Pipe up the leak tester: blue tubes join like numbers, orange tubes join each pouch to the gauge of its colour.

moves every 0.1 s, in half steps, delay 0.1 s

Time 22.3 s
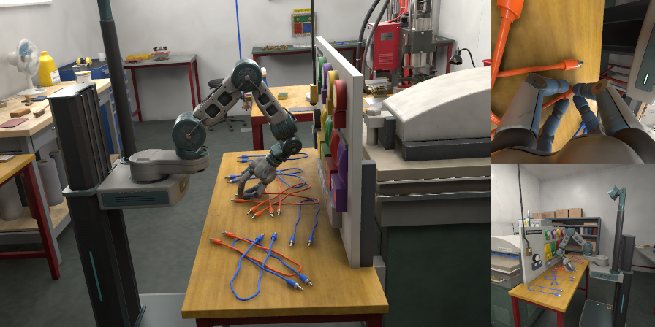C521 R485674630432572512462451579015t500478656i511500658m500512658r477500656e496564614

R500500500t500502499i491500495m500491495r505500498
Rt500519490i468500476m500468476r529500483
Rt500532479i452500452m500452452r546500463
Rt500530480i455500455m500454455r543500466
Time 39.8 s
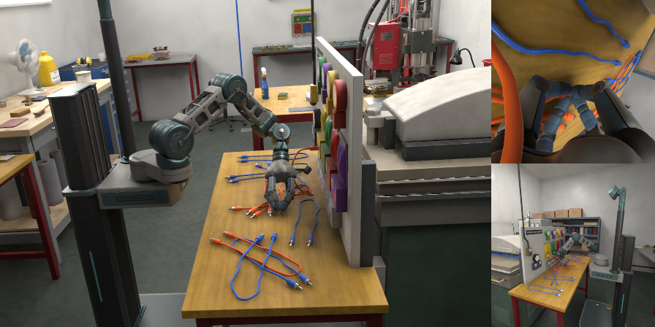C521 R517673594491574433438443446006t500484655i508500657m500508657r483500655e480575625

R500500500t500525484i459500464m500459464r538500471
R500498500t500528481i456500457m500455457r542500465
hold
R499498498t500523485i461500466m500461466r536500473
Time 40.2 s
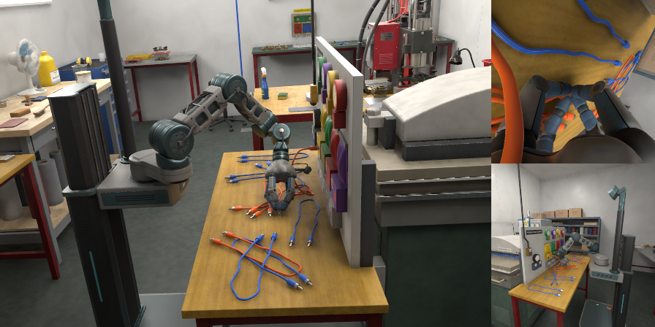C521 R517673594491574433438443446005t500484655i508500657m500508657r483500655e480575625

Rt500518489i467500474m500467474r530500480
Rt500515492i472500480m500472480r525500485
Rm500471479
hold
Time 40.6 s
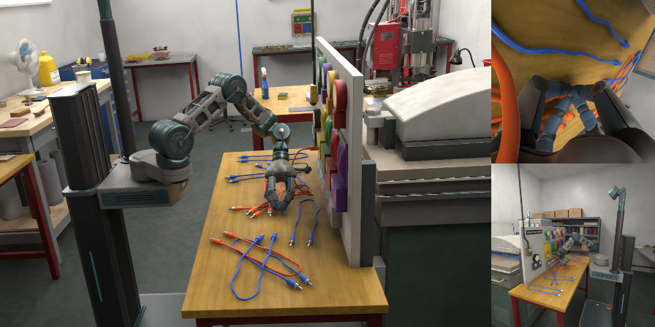C521 R517673594491574433438443446006t500484655i508500657m500509657r483500655e480575624

R503500501
R506500500t500515492m500472480
R506504500t500508495i483500487m500483487r516500490
R504510501t500495500i505500497m500505497r499500498
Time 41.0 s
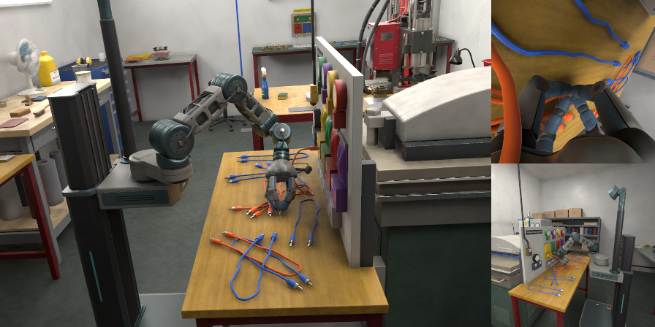C521 R517673594491574433438443446006t500484655i508500657m500509657r483500655e480575625

Rt500486502i521500500m500521500r487500502
Rt500484503i522500501m500522501r484500503
R501506502t500484503m500518502r483500504
Rt500485504i509500501r488500502
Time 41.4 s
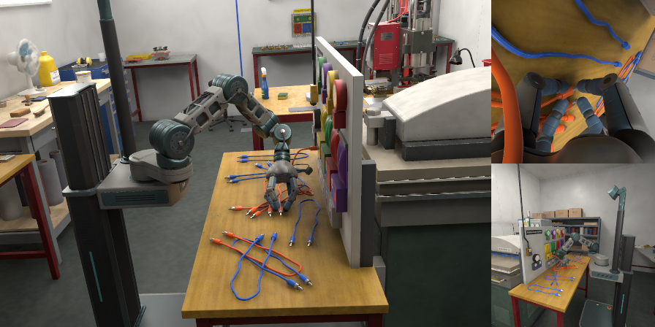C521 R518673594491573433438443446030t500477654i526500657m500526657r473500656e481576625

R501504502501498497500t500485505r493500502
R501504502503498495500t500484505r493500502
R499502503506500492500t500483505
R499502503509500489500t500483505
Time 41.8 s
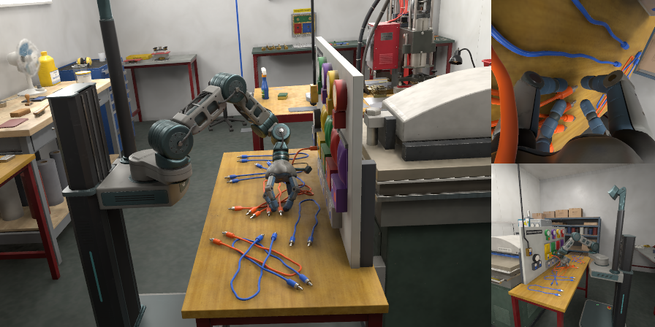C521 R517673594493574433436445446039t500474655i531500657m500532657r469500657e480575624

R499502503510498486500t500483504
R497500503508500487500t500484504
R499502504508500491500t500485504
R499504504505500494500t500493502i499500500m500498500r501500500
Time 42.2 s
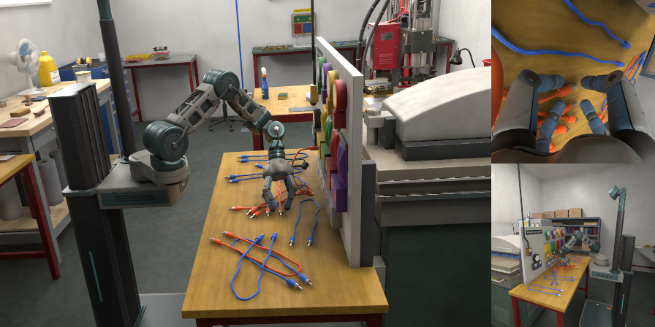C521 R517672594500578438431455443046t500466657i531500657m500532657r466500658e474571620

R501504502503498497500t500505499i491500497m500490497r511500497
Rt500512495i483500493m500482493r519500492
Rt500502500i502500501m500502501r501500500
hold
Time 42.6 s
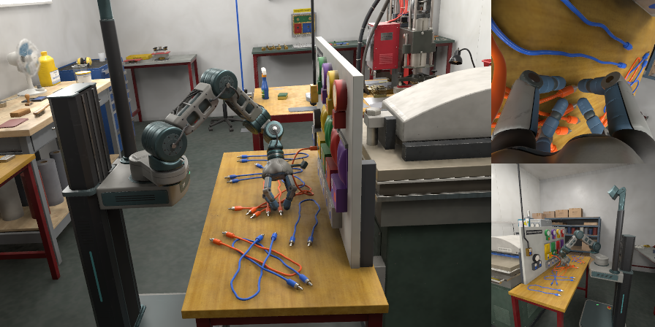C521 R517672594502580440431457442029t500473655i521500654m500521654r477500654e473570619

Ri511500504m500511504
R499502498500496500500
R498502494500492500500m500502500
R498504494
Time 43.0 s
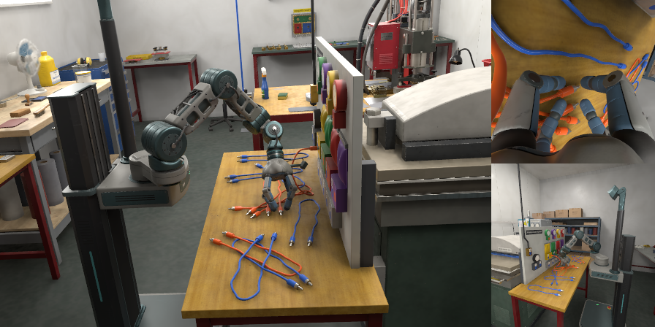C521 R517672594503580440432457440042t500469657i531500657m500531658r470500657e472570619

R499504496501496502500t500505500i494500500m500494500r505500500
R499506498t500511500i488500500m500488500r511500500
R499508498500500500500t500511500i488500500m500488500r511500500
R499508498t500512500i488500500m500488500r511500500
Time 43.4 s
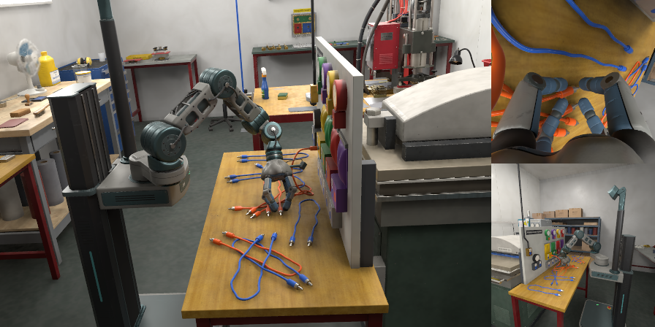C521 R517673593504580440434457438029t500476657i524500658m500524658r476500657e472569618

R500508500t500506497i490500495m500490495r510500495
Rt500521486i470500478m500470478r532500478
Rt500533473i457500458m500457458r548500456
Rt500536470i460500457m500459457r550500450
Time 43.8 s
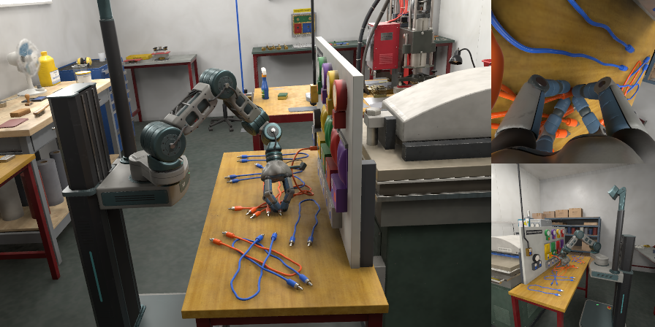C521 R517674593504580440433458439010t500480656i509500651m500509651r481500656e472570618

Rt500535473i463500462m500463462r549500453
Rt500532476i465500466m500465465r547500456
Rt500528481i470500473m500470473r542500465
Rt500529480i469500472m500468471r543500463
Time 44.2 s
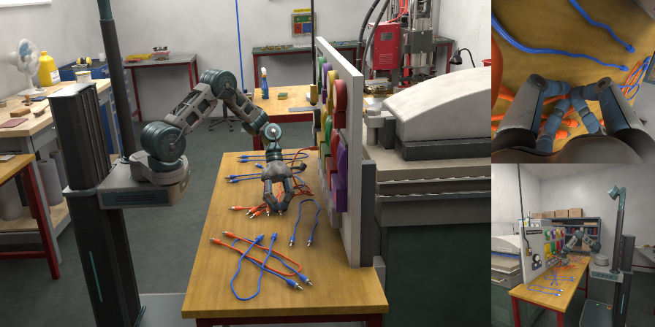C521 R516674593504580440433457439008t500481655i508500650m500508650r481500655e472570618

Rt500526484i473500477m500472477r539500469
Rt500529480i468500472m500468471r543500463
Rt500533476i465500465m500465465r547500456
Rt500534475i463500463m500463462r548500453
R500500500t500530479i467500469m500467469r545500460
R500498500t500526484i473500477m500472477r539500469
Rt500521488i479500484m500478483r533500476
R500498500t500516492i485500490m500485490r527500483
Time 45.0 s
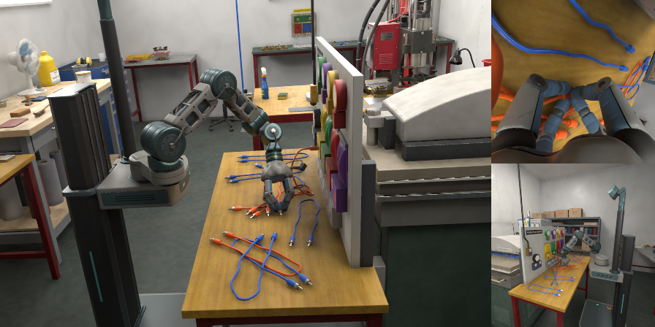C521 R517674593504580440433457439008t500481655i508500650m500508650r481500655e472570618

Rt500515493i487500492m500487491r524499485
hold
hold
R492484496500498500500
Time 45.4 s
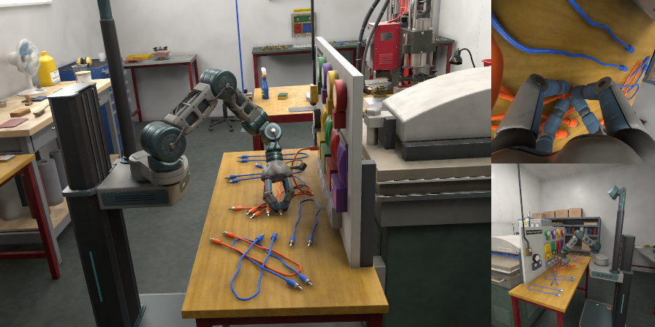C521 R517674593504580440433457439010t500480656i509500651m500509651r481500656e472570618

R483466493503496501500
R467446481505490503500
R454436466508482506500
R443436453511476507500t500519489i483500488m500483488r527499482
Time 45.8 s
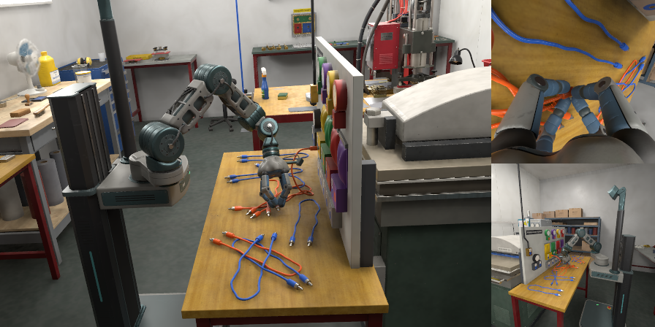C521 R513668592506581442436458436010t500480656i509500651m500509651r481500656e466564614

R437440446511472507500t500523486i478500483m500478483r533499477
R436446442511468507500t500526483i473500478m500473478r537499471
R437450440511466507500t500529481i469500473m500469473r542499466
R439452437511466507500t500532477i466500467m500466467r545499459
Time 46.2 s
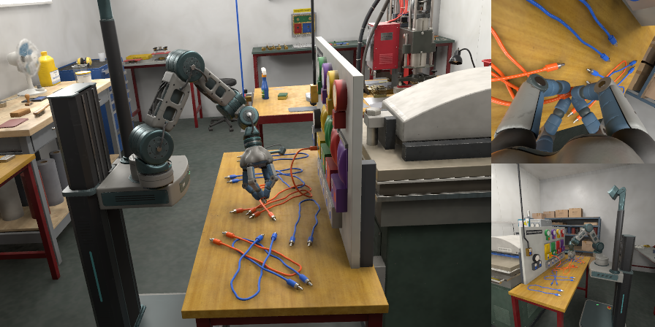C521 R501655581513586450453461421009t500480655i509500651m500509651r481500655e446549599

R441454437510466505500t500535474i463500462m500463462r548499453
R443456436508464504500r548499453
R450458432507460502500r548499453
R461460428508458500500r548499454
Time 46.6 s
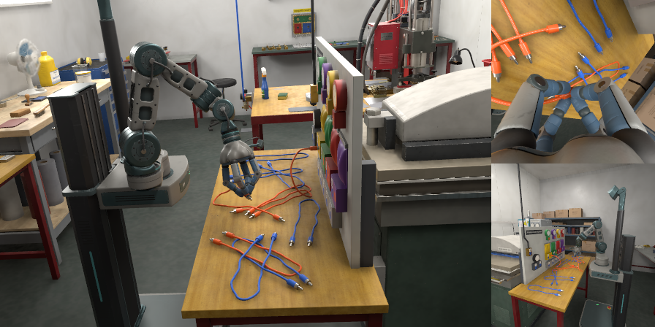C521 R488645568522589461477466409008t500481655i508500650m500508650r482500655e422541584

R475460426508454498500
R498460425504450492500
R524462421500448487500
R552472425497450484500r548499454
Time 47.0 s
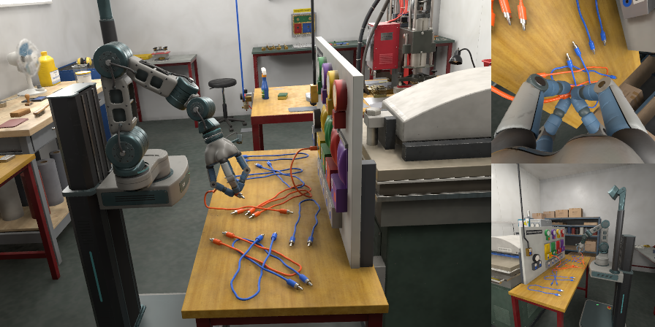C521 R483637553535590475508470405008t500481655i508500650m500508650r482500655e401540579

R578480434494452481500r548499454
R596488445493458479500r548499454e560518458
R603494453493466479500r548499453e569524451
R605498461494472481500r548499453e574526450
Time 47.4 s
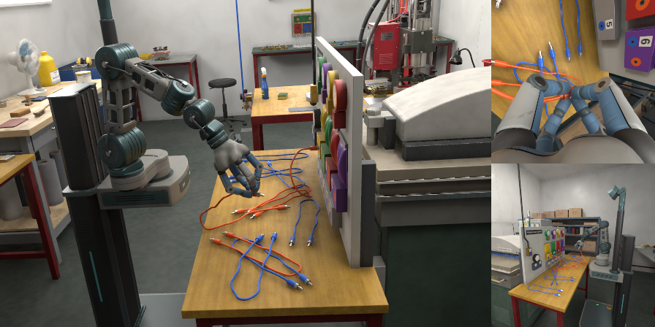C521 R499632540553584487535465413008t500481655i508500650m500508650r482500655e407541574

R609500466493474483500r548499454e577528451
R609504473493478485500r548499454
R606506478493482485500r548499453
R596506485495488489500r548498453
